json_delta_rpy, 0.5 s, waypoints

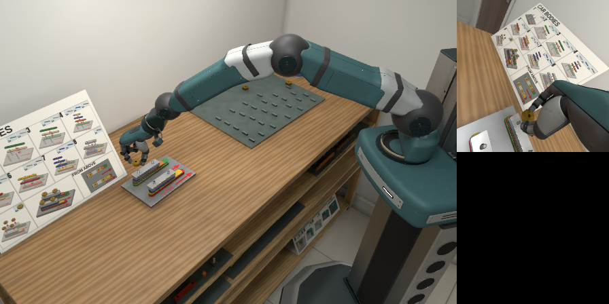R 737 -297 100, 0 0 -100, 91 -42 0, 12, tips 15 28 124, 16 64 125, 6 45 62. Base. Camera 715 676 924, -21 -74 -64, -97 24 3

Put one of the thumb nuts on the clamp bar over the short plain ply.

{"arm": {"position": {"x": -1.7, "y": 1.2, "z": -16.2}, "rotation": {"roll": 0.1, "pitch": -0.1, "yaw": 0.1}, "grip": 0.00, "thumb": {"thumb_x": 3.0, "thumb_y": 13.0, "thumb_z": -3.0}, "index": {"index_x": 1.8, "index_y": -12.7, "index_z": -4.0}, "middle": {"middle_x": 0.0, "middle_y": 0.0, "middle_z": -0.1}}}
